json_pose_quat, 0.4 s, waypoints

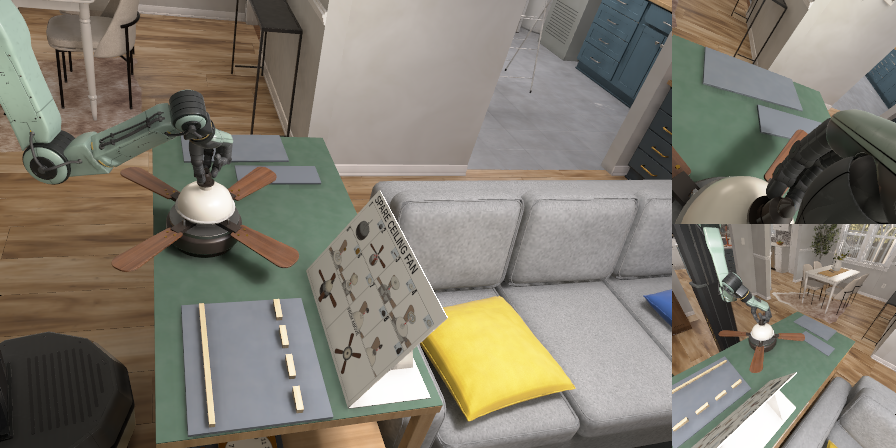R 501 -79 211, 0 0 -100, 69 72 0, 21, tips 20 34 148, 31 75 150, 8 75 150, -13 48 79. Base. Camera 172 -1248 1014, 43 68 -60, 89 -42 16
{"arm": {"position": [0.501, -0.079, 0.211], "rotation": [0.000, -0.371, -0.929, 0.001], "gripper": 0.021, "thumb": [0.020, 0.034, 0.148], "index": [0.031, 0.075, 0.150], "middle": [0.008, 0.075, 0.150], "ring": [-0.013, 0.048, 0.079]}, "base": [0.000, 0.000, 0.000]}

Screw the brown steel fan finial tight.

{"arm": {"position": [0.501, -0.078, 0.211], "rotation": [0.000, -0.505, -0.863, 0.005], "gripper": 0.004, "thumb": [0.021, 0.044, 0.146], "index": [0.030, 0.069, 0.148], "middle": [0.008, 0.069, 0.147], "ring": [-0.013, 0.048, 0.076]}}
